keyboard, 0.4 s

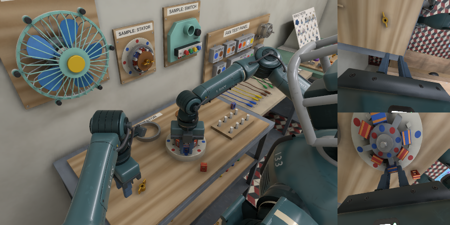R 56 578 558, 0 100 0, 100 0 -5, 21. L -122 484 336, 0 100 0, 68 0 -74, 24. Base. Camera 642, -1 59 81, 100 1 0

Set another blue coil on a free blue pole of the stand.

R> d1 w9 x21
